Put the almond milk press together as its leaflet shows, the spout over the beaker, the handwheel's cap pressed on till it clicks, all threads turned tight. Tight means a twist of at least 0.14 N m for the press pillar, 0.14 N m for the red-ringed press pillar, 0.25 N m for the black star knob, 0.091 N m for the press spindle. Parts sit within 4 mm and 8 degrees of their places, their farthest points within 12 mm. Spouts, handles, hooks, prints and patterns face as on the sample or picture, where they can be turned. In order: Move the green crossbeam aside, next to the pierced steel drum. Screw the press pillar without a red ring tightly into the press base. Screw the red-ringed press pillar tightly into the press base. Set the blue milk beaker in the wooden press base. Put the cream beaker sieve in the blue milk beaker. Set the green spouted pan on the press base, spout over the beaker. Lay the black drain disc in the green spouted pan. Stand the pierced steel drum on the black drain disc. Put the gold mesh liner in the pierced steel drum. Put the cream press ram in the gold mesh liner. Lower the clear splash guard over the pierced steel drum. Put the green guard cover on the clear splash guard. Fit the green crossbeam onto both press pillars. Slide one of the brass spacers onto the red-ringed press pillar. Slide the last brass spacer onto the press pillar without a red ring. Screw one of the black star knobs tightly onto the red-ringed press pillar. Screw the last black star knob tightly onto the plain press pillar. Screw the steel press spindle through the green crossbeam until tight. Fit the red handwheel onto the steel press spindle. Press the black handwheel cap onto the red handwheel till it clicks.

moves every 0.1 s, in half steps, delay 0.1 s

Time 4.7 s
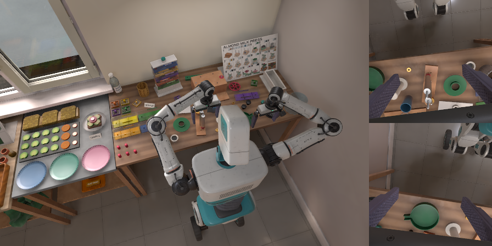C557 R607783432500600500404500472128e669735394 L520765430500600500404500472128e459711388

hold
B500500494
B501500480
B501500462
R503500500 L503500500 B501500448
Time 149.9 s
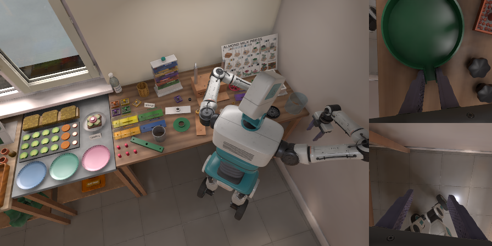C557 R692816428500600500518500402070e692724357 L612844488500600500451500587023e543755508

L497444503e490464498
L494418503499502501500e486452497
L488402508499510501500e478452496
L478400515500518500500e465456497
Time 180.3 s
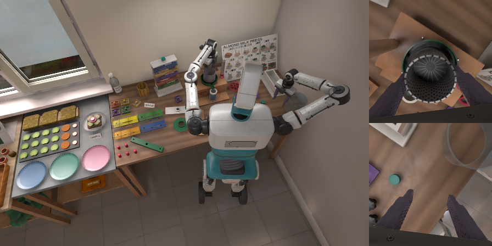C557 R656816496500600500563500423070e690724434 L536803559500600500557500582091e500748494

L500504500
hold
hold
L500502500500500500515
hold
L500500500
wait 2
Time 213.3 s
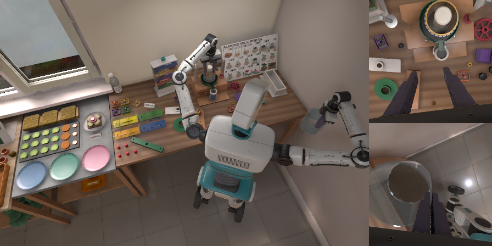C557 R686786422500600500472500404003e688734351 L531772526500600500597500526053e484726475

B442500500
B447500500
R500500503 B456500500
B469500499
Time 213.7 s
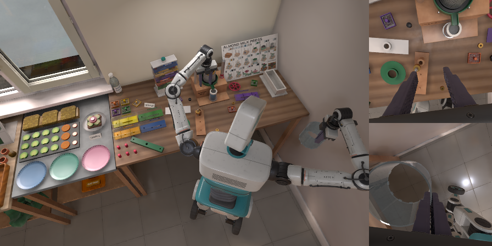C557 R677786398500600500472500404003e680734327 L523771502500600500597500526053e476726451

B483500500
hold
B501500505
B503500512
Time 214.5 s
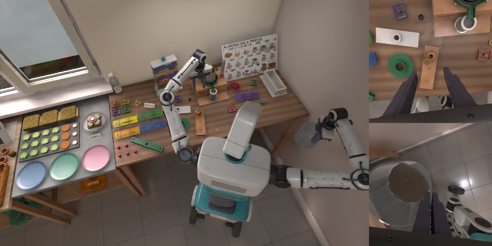C557 R672786402500600500479500402003e679734327 L511771495500600500595500532053e468726440

R499498501 B506501545
B507501551
B507500556
R499500501 B508500562
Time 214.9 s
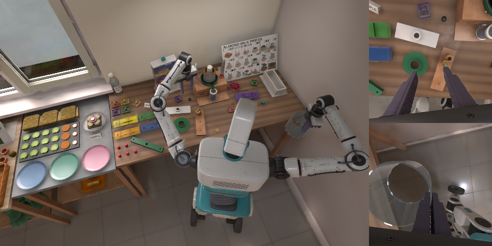C557 R661786426500600500495500400003e680733354 L487772490500600500588500548053e453726427

L499500499 B509501566
B509501570
R499498501 B509501574
B510500577
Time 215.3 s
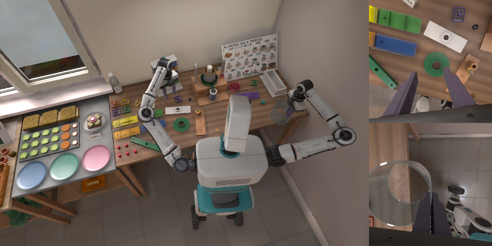C557 R645787449500600500514500401003e678733378 L462772481500600500578500563053e442726414

B511500579
L500500500 B511501581
B511501583
R497498500 B511501584
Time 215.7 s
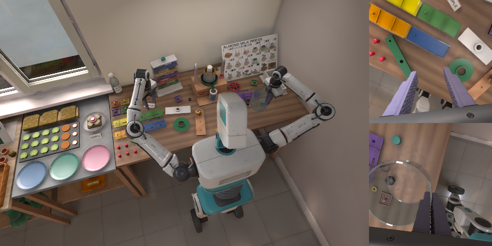C557 R618787475500600500537500407003e667733413 L433772461500600500560500580053e429726392

B511501583
B510501582
B510501582
R501498499503500500500 B511501581
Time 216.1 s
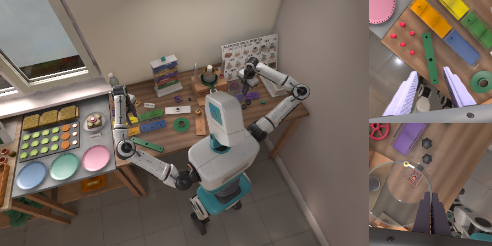C557 R579787495500600500562500422003e640733454 L406772429500600500535500594053e422726358

B511501578
B510500575
B509500571
B508501567
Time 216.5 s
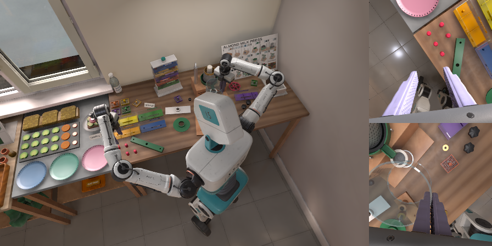C557 R549787503500600500577500436003e621733472 L392772402500600500515500599053e422726340

B508501563
B508500559
B507500553
B506500547
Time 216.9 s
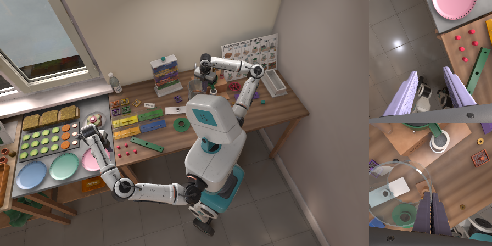C557 R520786504500600501588500452003e595733488 L385772375500600500496500600053e426726319

B506500541
L500500500 B505500535
R501500501 L500500503 B504501529
B503500522
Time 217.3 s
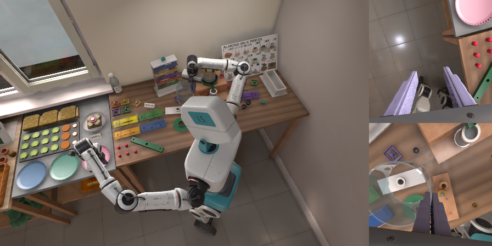C557 R500787502500600501593500464003e574733496 L383772357500600500483500599053e432726304

B502500515
R503498500 L500500503 B501500508
hold
hold
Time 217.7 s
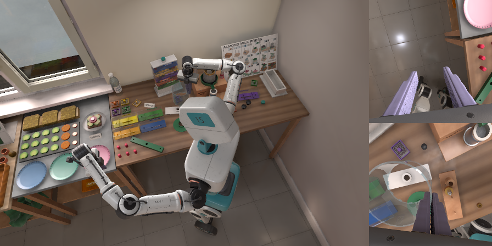C557 R496786501500600501594500466003e570734498 L383772353500600500480500598053e434726302

hold
hold
hold
R510474502
R524448502e515482486
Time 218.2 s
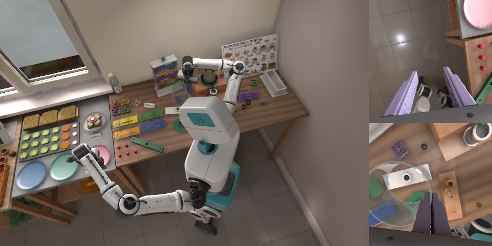C557 R497786501500600501594500466003e570734498 L383772353500600500480500598053e434726302

R552438506500502500500e538478476
R576440512e558480466
R591448514500502500500e570484458
R600456514501504499500e576478444
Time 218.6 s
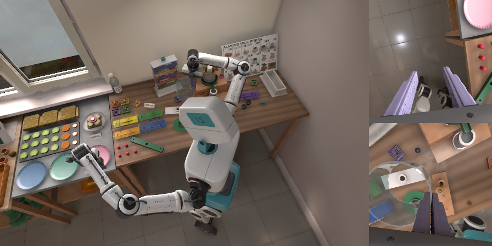C557 R507774502499600500594501466003e578730493 L383772353500600500480500598053e434726302

R602462520e574468430
R599464528500502497500e563458421
R592462543499504499500e540450425
R583460557501504499500e519460447
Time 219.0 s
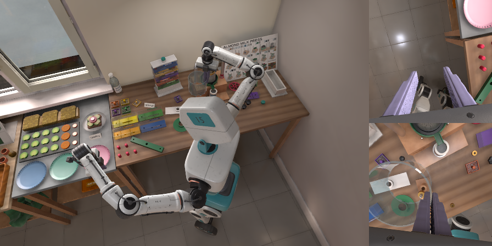C557 R528766506499600500593500464003e593725479 L383772353500600500480500598053e434726302

R568460574503504500500e498480483
R552462586501504499500e476478503
R536466595e454468515
R523468601501502499500e438470527
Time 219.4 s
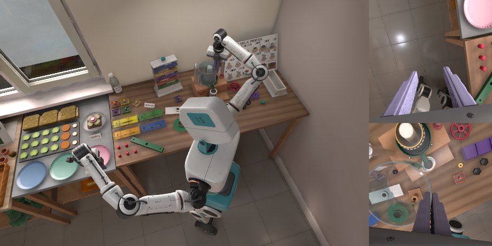C557 R544757521499600499592501461003e594718473 L383772353500600500480500598053e434726302

R515472605503504500500e421472535
R515480605e412482543
R513502591504502499500e430502545
R510530570503502497500
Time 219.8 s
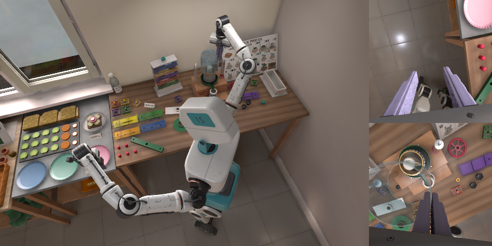C557 R548751543499600499591500459003e577713481 L383772353500600500480500598053e434726302

R505556541
R501574516
R499578501
R499574499
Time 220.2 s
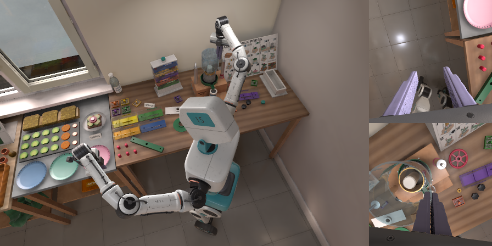C557 R550762553501600500591499458003e575717486 L383772353500600500480500598053e434726302

R499568499
R499562499
R499554499
R500546500
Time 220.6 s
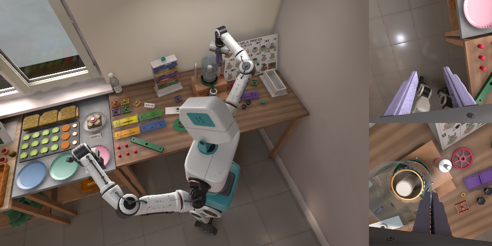C557 R550778553500600500591500458003e582723486 L383772353500600500480500598053e434726302

R500536500
R500526500
R501514499
hold
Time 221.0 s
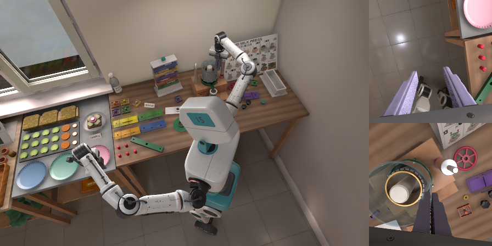C557 R550786553500600500591499458003e584726487 L383772353500600500480500598053e434726302

hold
hold
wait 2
R499500501
R499504501
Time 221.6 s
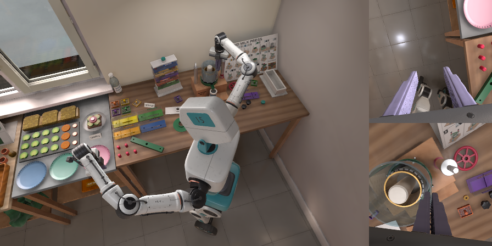C557 R550787553500600500591500458003e585726487 L383772353500600500480500598053e434726302

R499508501
R500510500
R499510499
R499510499501500501500
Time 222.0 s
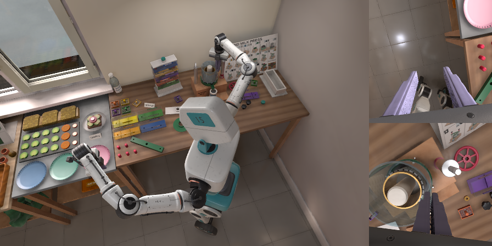C557 R550789553500600500591499458003e585726487 L383772353500600500480500598053e434726302

R500510500
R500508500
R500508500
R500510500
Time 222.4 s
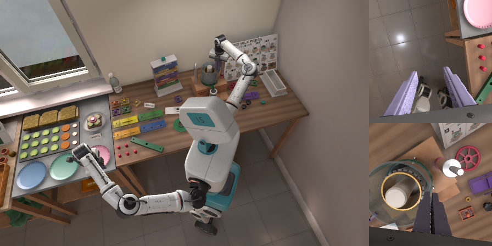C557 R550791553500600500591500458003e586727487 L383772353500600500480500598053e434726302

R500510500
R500510500
R500510500
R500508500
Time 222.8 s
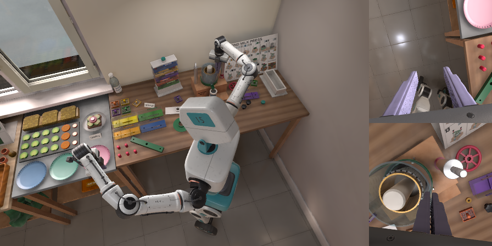C557 R550794553500600500591500458003e586728487 L383772353500600500480500598053e434726302

R500506500
hold
hold
hold
R499502501499500501510
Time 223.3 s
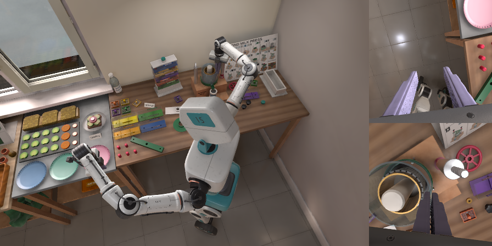C557 R550794553500600500591500458003e586728487 L383772353500600500480500598053e434726302

R500500500
hold
R501500499500500500500
hold
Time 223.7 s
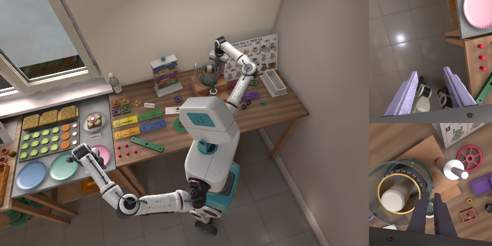C557 R550794553500600500591500458013e586728487 L383772353500600500480500598053e434726302

hold
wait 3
R500468500
R497438497
R481434477500498500500
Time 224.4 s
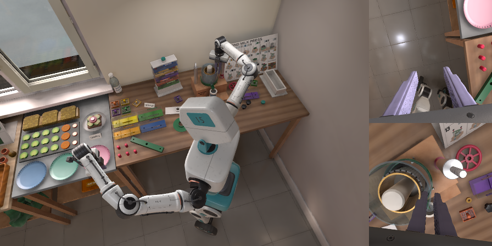C557 R550792553500600500591500458013e586727487 L383772353500600500480500598053e434726302

R462446456
R445464437500496500500e506478480
R434480422500494500500e508482482
R430492418
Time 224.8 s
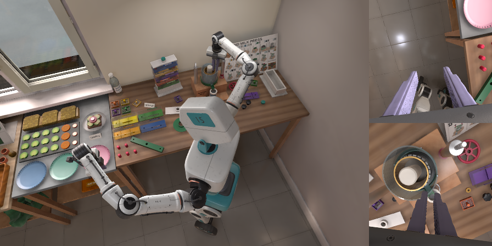C557 R542780544500600500592500460013e586722483 L383772353500600500480500598053e434726302

R429498416499496501540
R427508418499494501540
R427516418499494501540
R428526419499496501540
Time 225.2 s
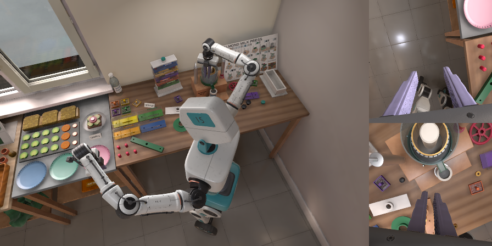C557 R527779526500600501593500463021e586717480 L383772353500600500480500598053e434726302

R431534419499496501529
R433544421499494501500
R434550425
R435556429497496503500
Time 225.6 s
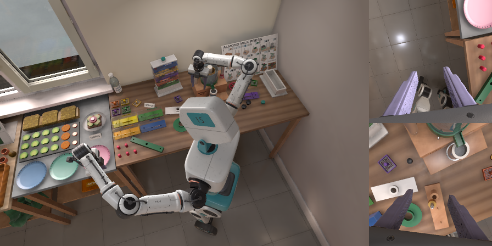C557 R512786509501600501594500467072e581714480 L383772353500600500480500598053e434726302

R438562432497496503500
R441566432499496501500
R442570434499496501500
R442572434497496503500
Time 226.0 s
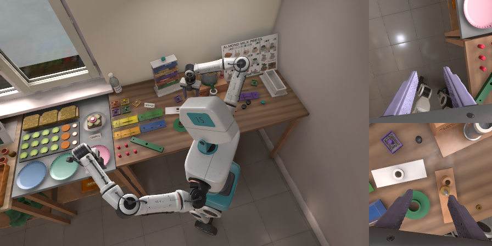C557 R499799494501600501595499470072e570712484 L383772353500600500480500598053e434726302

R442574437498496504500
R445576440500496503500e413508520
R449578444499496501500e413524526
R458580454e422538528
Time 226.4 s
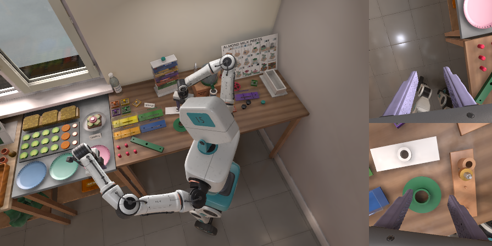C557 R487815480501600501596499473072e551711488 L383772353500600500480500598053e434726302

R470576468e441546530
R484560482498498504500e466544528
R493540495e484532518
R499520501
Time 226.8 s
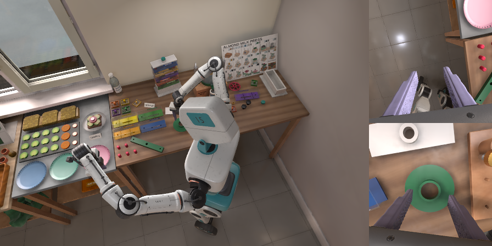C557 R480831473501600500597499474072e537720494 L383772353500600500480500598053e434726302

R499506501
hold
hold
R500520500
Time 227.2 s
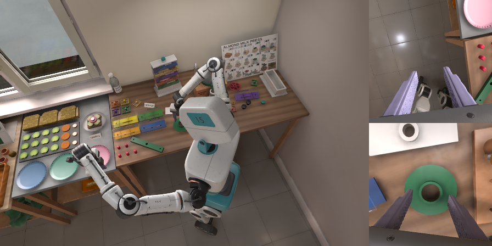C557 R480833473500600500597500475072e537721495 L383772353500600500480500598053e434726302

R500538500
R500542500
R500534500
R501520501
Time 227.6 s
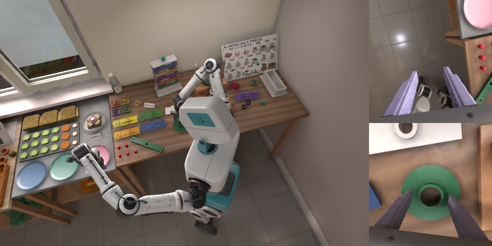C557 R480841472500600500597500475072e533723495 L383772353500600500480500598053e434726302

hold
R500500500
R500500500501500499476
hold
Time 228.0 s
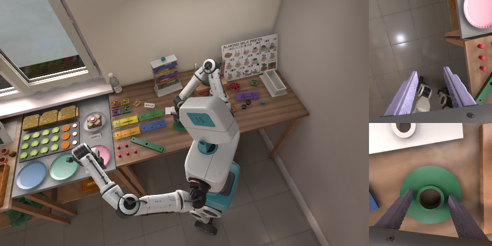C557 R480842473500600500597500474072e531724495 L383772353500600500480500598053e434726302

hold
hold
hold
hold
R500500500500500500493
hold
R500500500500500500504
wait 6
R500488500
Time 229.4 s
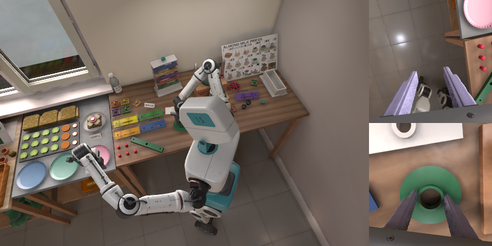C557 R480842473500600500597500474053e530724495 L383772353500600500480500598053e434726302

R500472500
R504448504
R512426510
R523414519
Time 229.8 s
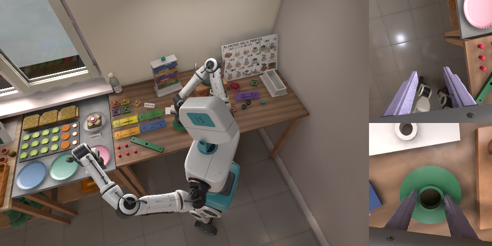C557 R480836473500600501597500474053e535722495 L383772353500600500480500598053e434726302

R531410528e592498502
R537412537
R541416541
R546418544500502497500
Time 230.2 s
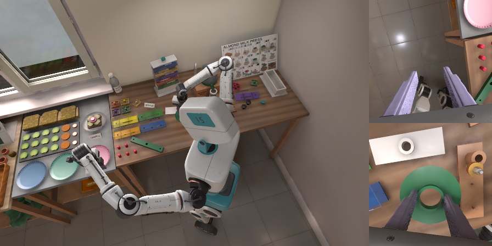C557 R486817479499600500597501475053e555721495 L383772353500600500480500598053e434726302

R548420546
R550422549
R552424550
R552426553501502499500
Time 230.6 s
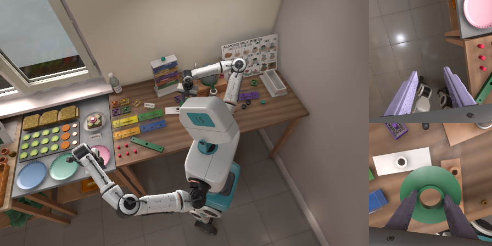C557 R497799488500600500597500474053e572725493 L383772353500600500480500598053e434726302

R551428556
R553432560
R551436564
R551440570e520476474
